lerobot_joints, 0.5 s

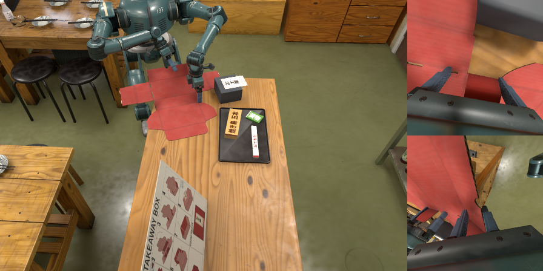R joints 96 15 -92 126 -119 78 21, 359 65 877, 45 33 -83, -88 2 -47, 32. L joints 108 19 -117 66 -65 79 -50, 571 128 865, 0 0 -100, 100 -3 0, 104. Torso joints 262. Base. Camera 1709 -183 1940, -61 19 -77, 30 96 0
{"right_j1.pos": 95.5, "right_j2.pos": 15.3, "right_j3.pos": -92.0, "right_j4.pos": 125.9, "right_j5.pos": -118.9, "right_j6.pos": 78.2, "right_j7.pos": 20.9, "right_grip.pos": 29, "left_j1.pos": 108.1, "left_j2.pos": 18.6, "left_j3.pos": -116.9, "left_j4.pos": 66.3, "left_j5.pos": -65.3, "left_j6.pos": 78.7, "left_j7.pos": -50.4, "left_grip.pos": 95, "t1.pos": 262.3, "forward.pos": 0.0, "left.pos": 0.0, "turn_left.pos": 0.0}

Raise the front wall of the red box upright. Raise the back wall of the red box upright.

{"right_j1.pos": 90.3, "right_j2.pos": 24.6, "right_j3.pos": -82.8, "right_j4.pos": 117.4, "right_j5.pos": -100.7, "right_j6.pos": 65.2, "right_j7.pos": 3.1, "right_grip.pos": 17, "left_j1.pos": 107.6, "left_j2.pos": 19.0, "left_j3.pos": -117.5, "left_j4.pos": 68.1, "left_j5.pos": -66.4, "left_j6.pos": 76.5, "left_j7.pos": -49.4, "left_grip.pos": 95, "t1.pos": 261.5, "forward.pos": 0.0, "left.pos": -0.1, "turn_left.pos": 0.0}
